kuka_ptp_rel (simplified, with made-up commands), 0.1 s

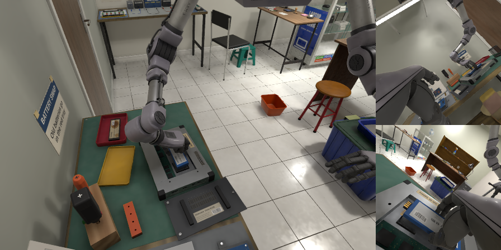R joints -5 31 80 71 -96 -114, 262 -378 56, -7 10 -99, -28 95 12, 42, tips 14 18 124, 23 75 125, 5 75 125, -12 42 56, -28 40 52. L joints 33 8 42 85 -93 -105, 508 104 160, 0 -68 -73, 0 73 -68, 96, tips 15 12 123, 26 -105 124, 5 -106 125, -16 -106 122, -40 -102 103. Torso joints 649. Base. Camera 827 -393 688, -75 9 -66, 12 99 0

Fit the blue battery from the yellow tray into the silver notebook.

R: PTP_REL {A1 0.13, A2 -0.10, A3 -0.39, A4 -0.14, A5 0.04, A6 -0.28}
R: GRIP(27.0)
